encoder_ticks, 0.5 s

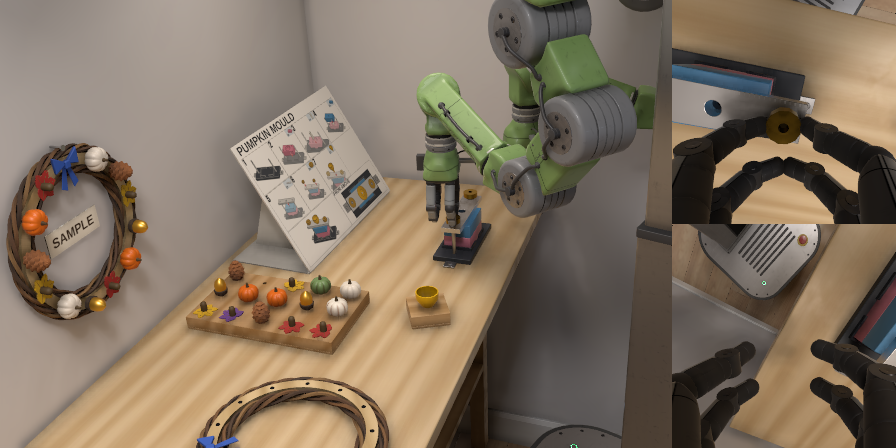R joints -23 -60 66 105 122 144 99, 272 -118 106, 0 0 -100, 69 72 0, 46, tips 18 -31 147, 18 31 147, -18 31 146, -18 -31 147. L joints -25 -42 71 81 124 143 85, 350 72 95, 0 0 -100, -45 89 0, 23, tips 19 19 146, 18 -20 146, -18 -6 142, -18 6 142. Torso joints 744. Base. Camera -492 1274 818, 62 -65 -44, -75 -65 -9
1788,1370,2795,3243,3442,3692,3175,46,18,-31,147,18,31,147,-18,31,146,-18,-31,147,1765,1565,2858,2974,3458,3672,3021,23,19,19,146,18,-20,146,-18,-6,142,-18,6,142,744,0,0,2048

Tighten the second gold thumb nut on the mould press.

1788,1370,2794,3244,3442,3691,3176,46,18,-31,147,18,31,147,-18,31,146,-18,-31,147,1722,1513,2972,2870,3516,3589,2345,8,19,3,140,18,4,136,-18,2,137,-18,-2,138,743,0,0,2048
